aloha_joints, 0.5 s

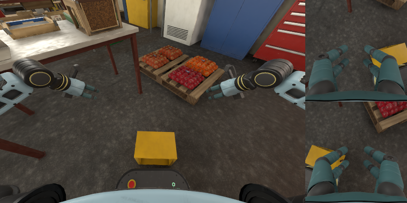R joints 80 85 -73 121 83 -66 108, 491 -310 643, 49 18 -86, 34 -94 0, 35, tips 19 -26 131, 19 26 131, -19 26 131, -19 -26 131. L joints 42 81 -34 121 80 -71 107, 492 309 644, 48 -18 -86, -34 -94 0, 35, tips 18 26 131, 19 -26 131, -19 -26 131, -19 26 131. Torso joints 315. Base. Head 0 50. Camera 129 0 1010, 64 0 -77, 0 -100 0
[0.741, 1.410, -0.590, 2.115, 1.393, -1.246, 1.875, 0.31, 0.018, 0.026, 0.131, 0.019, -0.026, 0.131, -0.019, -0.026, 0.131, -0.019, 0.026, 0.131, 1.388, 1.478, -1.282, 2.119, 1.447, -1.152, 1.891, 0.32, 0.019, -0.026, 0.131, 0.019, 0.026, 0.131, -0.019, 0.026, 0.131, -0.019, -0.026, 0.131, 0.315, 0.000, 0.000, 0.000, 0.000, 0.873]

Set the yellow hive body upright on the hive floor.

[0.727, 1.403, -0.560, 2.116, 1.396, -1.263, 1.874, 0.31, 0.018, 0.026, 0.131, 0.019, -0.026, 0.131, -0.019, -0.026, 0.131, -0.019, 0.026, 0.131, 1.352, 1.475, -1.231, 2.117, 1.452, -1.166, 1.889, 0.32, 0.019, -0.026, 0.131, 0.019, 0.026, 0.131, -0.019, 0.026, 0.131, -0.019, -0.026, 0.131, 0.266, 0.000, 0.000, 0.000, 0.000, 0.873]
